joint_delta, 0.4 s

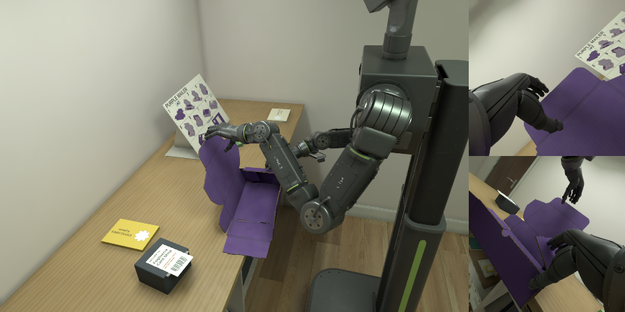R joints -25 17 -17 122 29 -25 -22, 379 -72 882, 44 31 -84, 72 44 54, 73, tips 13 -1 106, 17 87 105, 3 83 105, -11 80 102, -23 80 90. L joints 17 11 -30 119 -12 -60 28, 557 52 1061, 60 -10 -80, -78 15 -60, 60, tips 13 -3 105, 18 -76 105, 4 -75 105, -10 -76 102, -23 -77 91. Torso joints 815. Base. Camera 145 979 1629, 31 -79 -53, -94 -32 -7

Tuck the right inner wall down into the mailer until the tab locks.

R500501500500500500499498t500500500i501498500m500500500r500500500l500500500 L537518464415451553595501t500500500i500500500m500501501r500500500l500500500 B500500500
